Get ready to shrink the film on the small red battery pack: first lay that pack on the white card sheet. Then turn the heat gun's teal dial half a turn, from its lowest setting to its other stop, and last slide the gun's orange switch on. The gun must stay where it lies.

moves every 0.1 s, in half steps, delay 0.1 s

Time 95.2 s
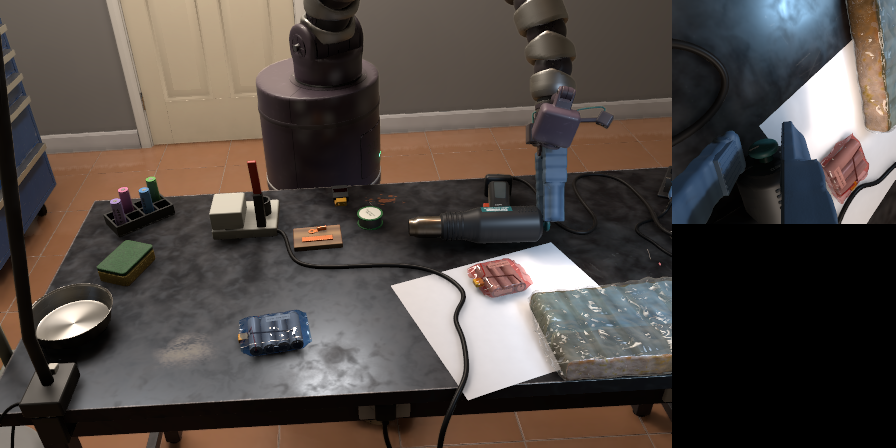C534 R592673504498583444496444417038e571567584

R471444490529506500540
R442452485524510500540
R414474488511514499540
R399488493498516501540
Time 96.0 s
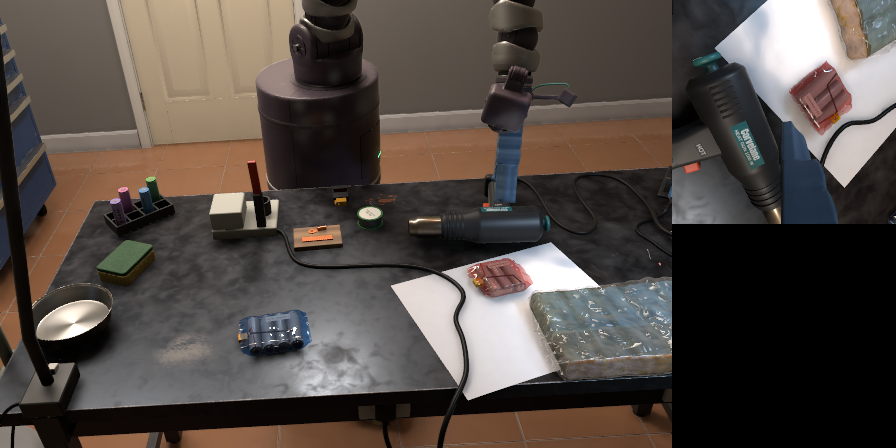C534 R565661500493591460483459410116e554545568

R447510505
R468510506499502503500
hold
hold
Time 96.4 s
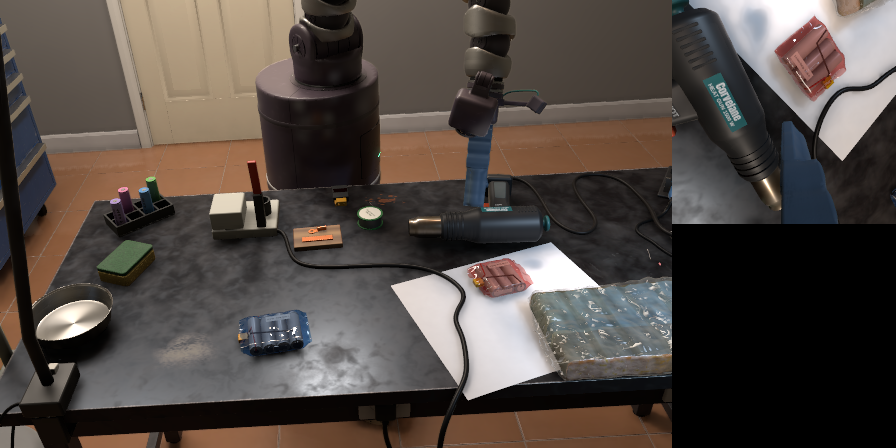C534 R554663501491591459479458411116e551545568

hold
hold
R501512502
R503526501
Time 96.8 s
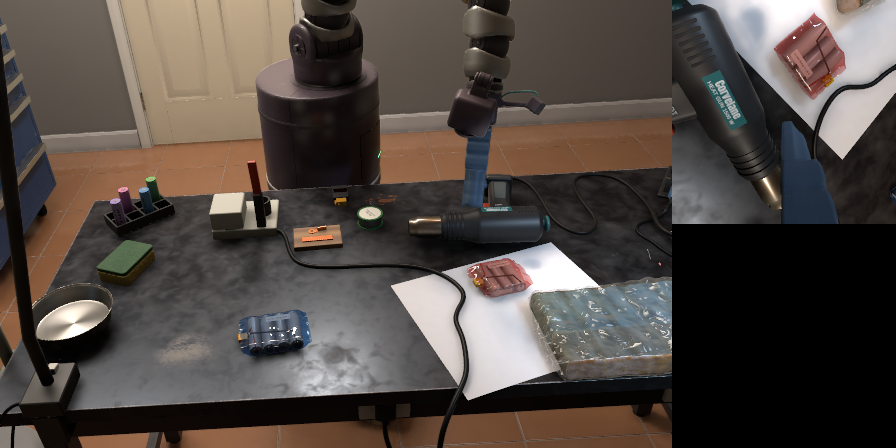C534 R554663501490591459479458412116e551545568

R504534500
R505532502
R504524505
R503516505
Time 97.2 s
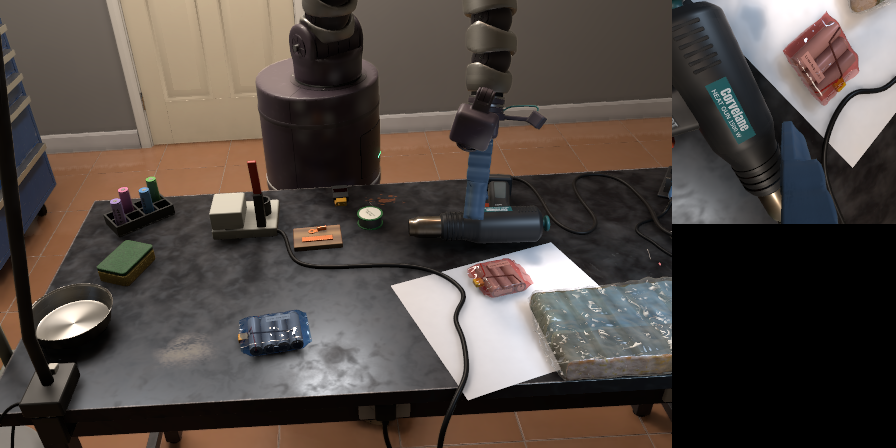C534 R555670501490591459479458412116e554551567

hold
R499500503
R499498503500500500471
hold
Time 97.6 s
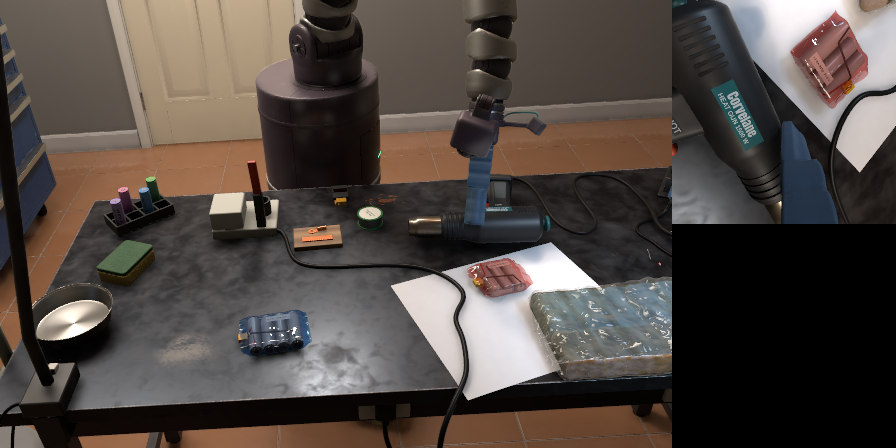C534 R555673501490591459479458412116e555553566

hold
hold
hold
hold
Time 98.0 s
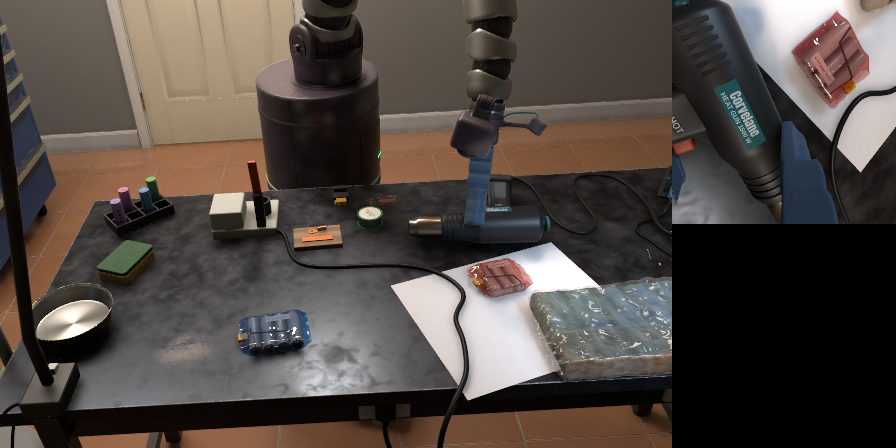C534 R555673501490591459479458412093e556553567

hold
hold
R500496500499500498517
hold
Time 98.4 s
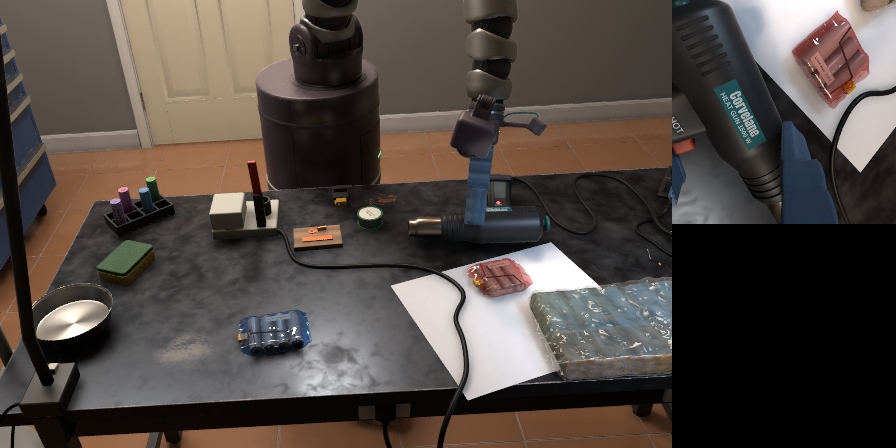C534 R555673501490591459479458412093e556553567

hold
hold
R498490501
R496476497502500499500
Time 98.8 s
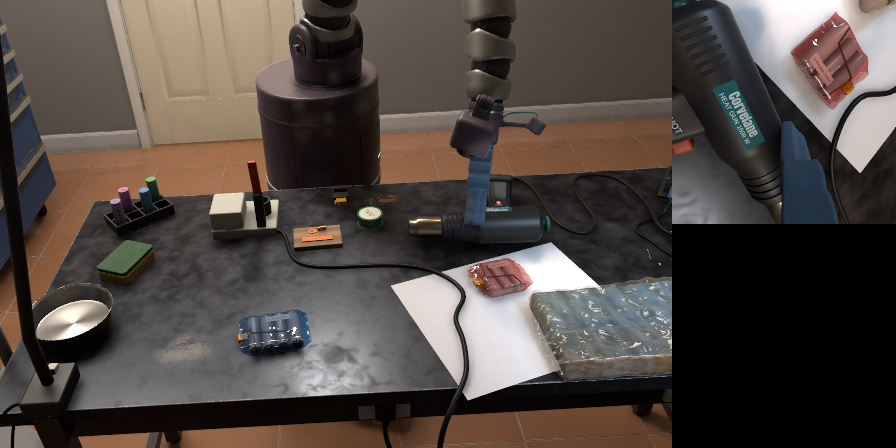C534 R555673501491591459479458412110e555553566

R494460496506500499500
R494444496514502498500
R496436500520502495500
R497434499520500495500
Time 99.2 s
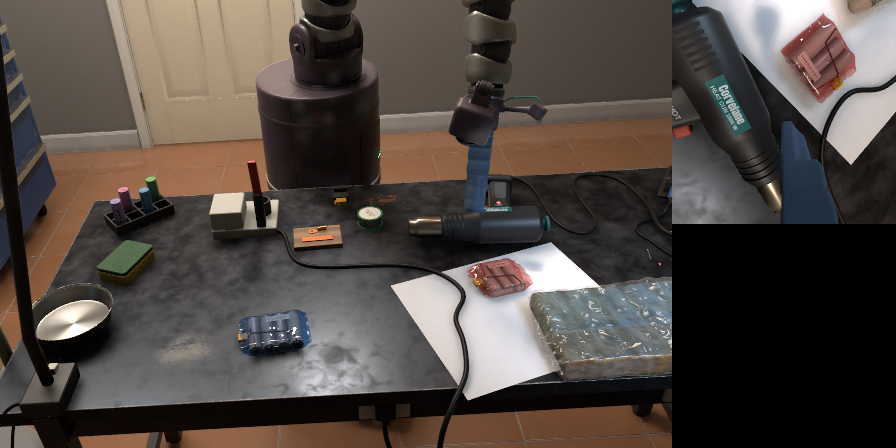C534 R554663500492594465478465409110e550545563

R496442500518500496500
R497456499514500498500
R498474501
R496488502504500500500
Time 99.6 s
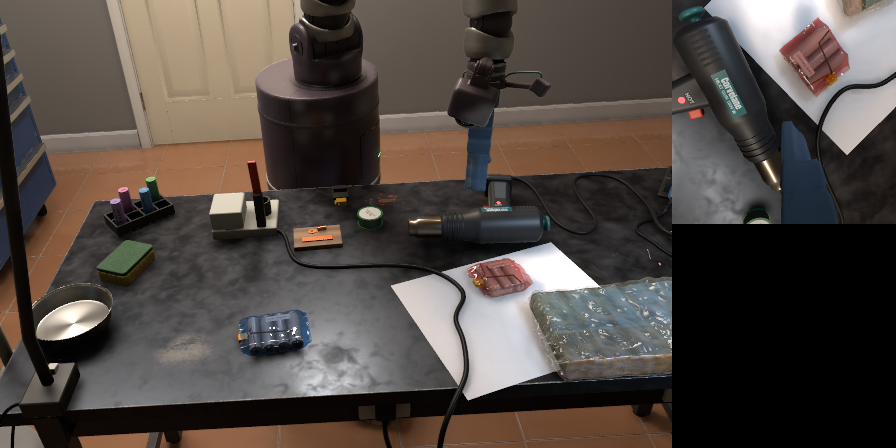C534 R554652499495597477478476405110e539535556

hold
hold
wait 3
R502496504
hold
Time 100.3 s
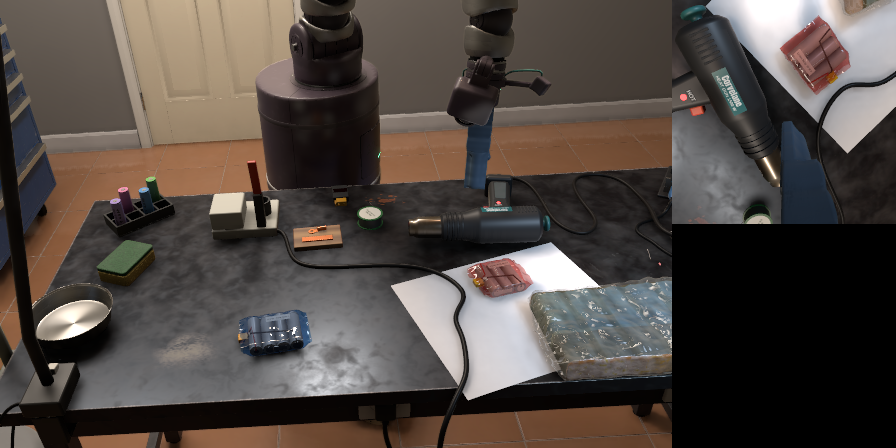C534 R553652500495597478478478405110e538534555

hold
hold
hold
hold
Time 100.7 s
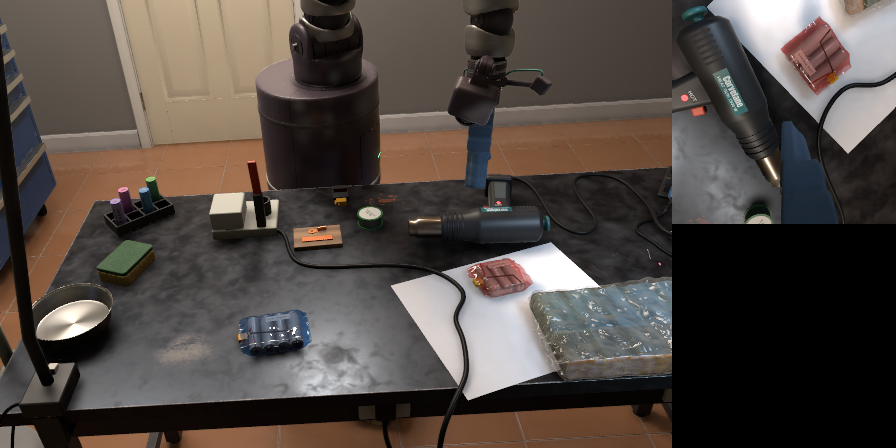C534 R554652500495597478478478405110e539534555

hold
hold
hold
hold
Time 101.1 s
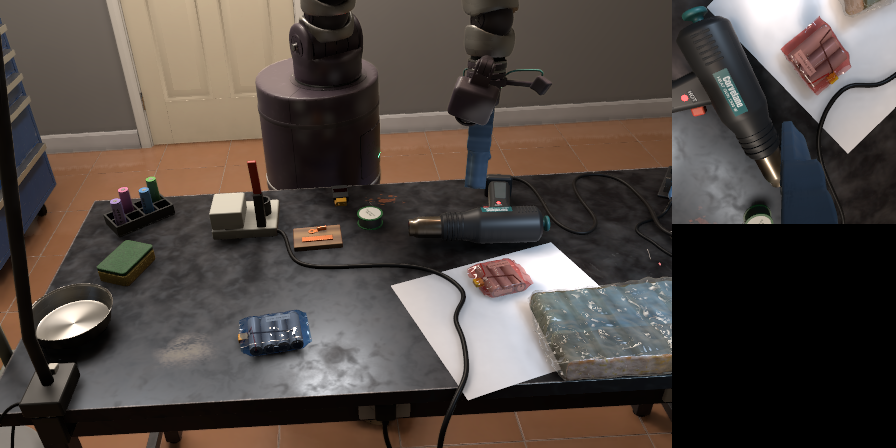C534 R554652500495597478478478405110e539534555

done
